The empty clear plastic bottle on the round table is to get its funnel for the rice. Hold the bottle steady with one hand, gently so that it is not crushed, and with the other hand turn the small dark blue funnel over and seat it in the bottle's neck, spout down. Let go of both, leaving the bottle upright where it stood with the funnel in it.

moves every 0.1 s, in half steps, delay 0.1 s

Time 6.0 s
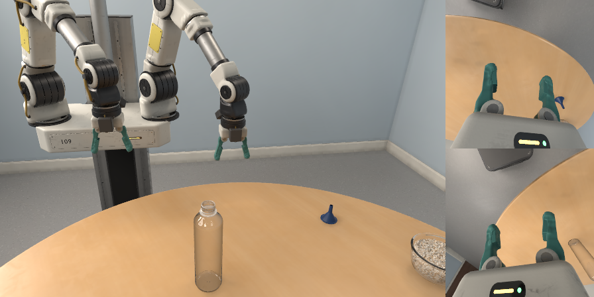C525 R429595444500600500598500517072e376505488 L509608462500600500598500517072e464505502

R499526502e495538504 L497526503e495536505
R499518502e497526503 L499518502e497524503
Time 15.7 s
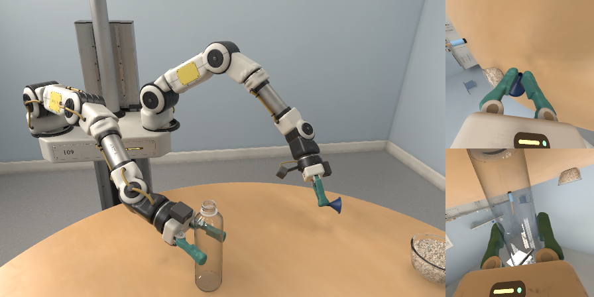C525 R499609373583526452550500586056e410568457 L568620426524571434534557575007e499538493

L487508497535558455500
L489508497532560458500
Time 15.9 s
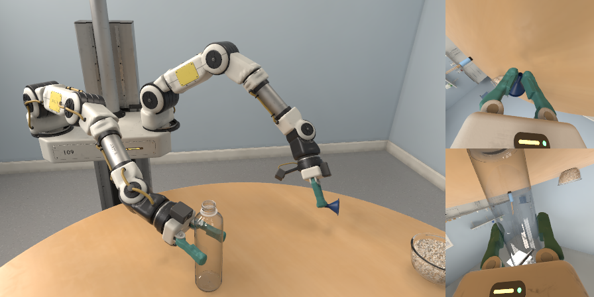C525 R499609373583526451550500586056e410568457 L568621426523575438552544573007e498538491

L489514499533562460500
L489518499531560462500
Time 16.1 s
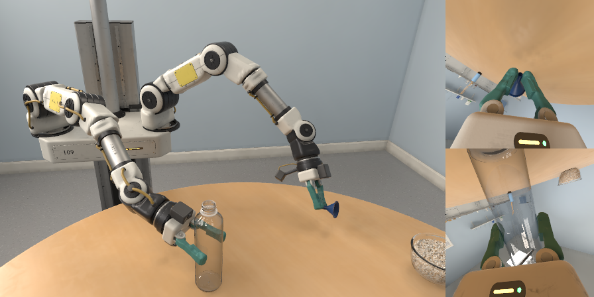C525 R499609373583526452550500586056e410568457 L567622425521578442573527563007e498539489

L491522498525550468500
L494528500517536479500
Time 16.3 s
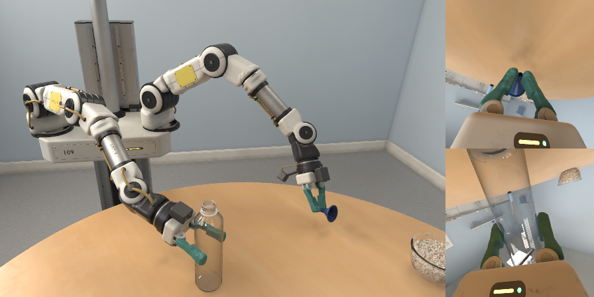C525 R499609373583526452550500586056e410568457 L566625425520582446587510548007e498540488

L494528502511522489500
L496526501507512494540
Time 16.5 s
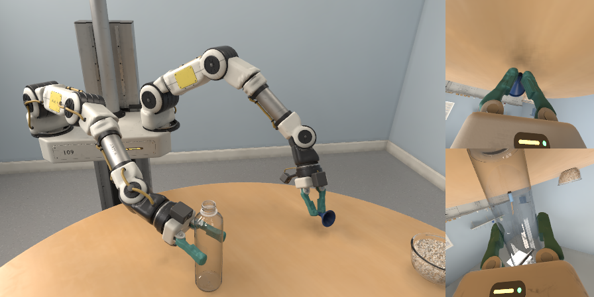C525 R499609373583526452550500586056e410568457 L565628425519583448593502538007e499542487

L498514501501504498540
L499502502499500498540
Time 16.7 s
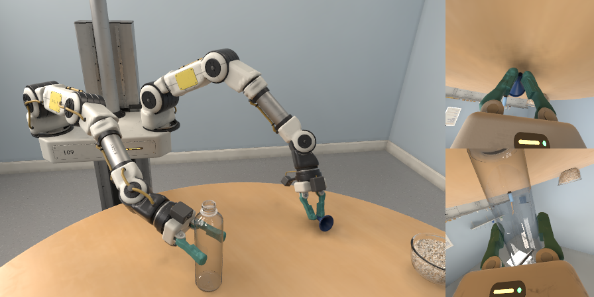C525 R499609373584526452550500586056e410568457 L565631425519584449594500534007e500544487

L497498503499500498540
L497496503500500500539
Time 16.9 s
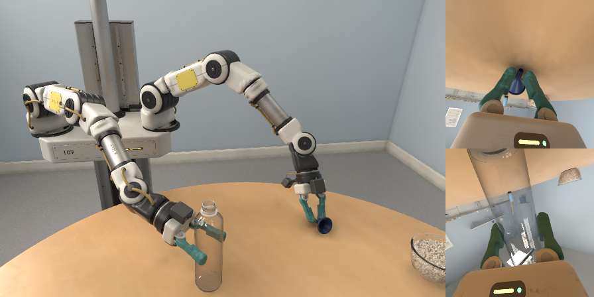C525 R499609373583526452550500586056e410568457 L565631425519584449594500535047e500543487

hold
L498496501
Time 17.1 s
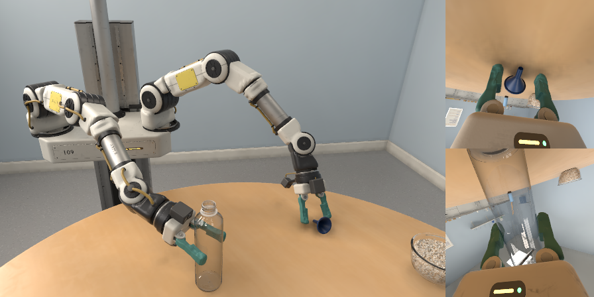C525 R499609373584526452550500586056e410568457 L565631425519584449594500535062e500543487

L498498501
hold
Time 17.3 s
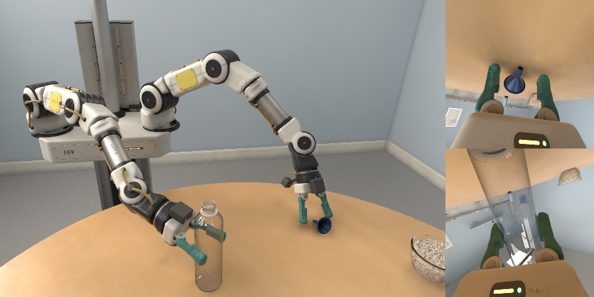C525 R499609373584526452550500587056e410568457 L565631425519584449594500535062e500543487

hold
hold
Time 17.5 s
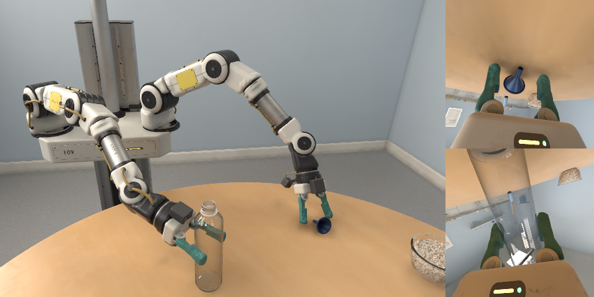C525 R499609373584526452550500586056e410568457 L565631425519584449594500535062e500544487

hold
hold
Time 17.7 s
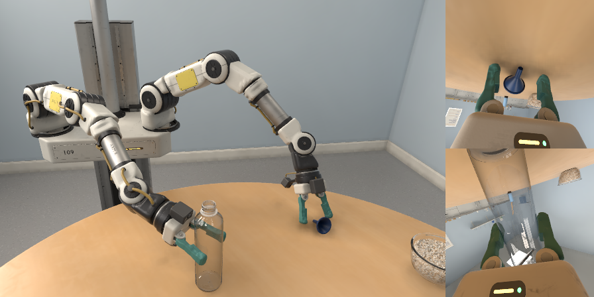C525 R499609373584526452550500586056e410568457 L565631425519584449594500535062e500544487

L501496487504502501500
L505494474507502502500
L508496467507502502500
